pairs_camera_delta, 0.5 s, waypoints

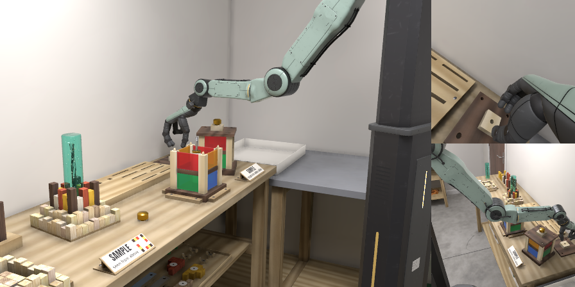R -158 -1 1880, 0 98 22, -88 -11 46, 38, tips 19 28 148, 30 85 150, 8 85 150, -14 49 80. Base. Camera 467, 1 -98 -21

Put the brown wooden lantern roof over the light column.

position x=-1 y=+23 z=+8 rotation rx=+0.0 ry=-1.5 rz=-0.3 grip=+1 thumb thumb_x=+0 thumb_y=-1 thumb_z=+0 ring ring_x=+0 ring_y=+0 ring_z=+0 | base forward=+0 left=+0 turn_left=+0.0
